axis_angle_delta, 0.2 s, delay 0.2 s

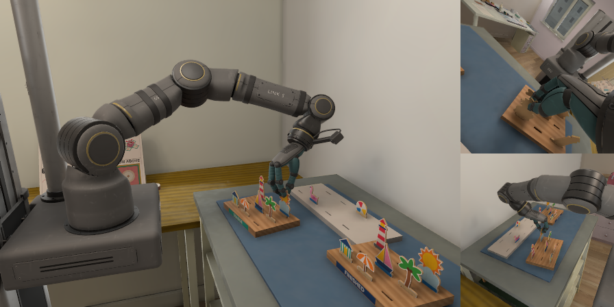R 464 -6 86, -5 -18 -98, -97 -20 9, 0, tips 13 34 104, 18 45 105, 4 45 105. Base. Camera 198 -697 396, 19 94 -28, 98 -21 -4

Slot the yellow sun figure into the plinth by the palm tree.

position: 0.1 0.0 -0.5; rotation: -0.14 0.98 -0.15 0.1; thumb: 0.1 0.7 -0.2; index: -0.1 -0.5 -0.2; middle: 0.0 -0.3 -0.1
base: 0.0 0.0 0.0
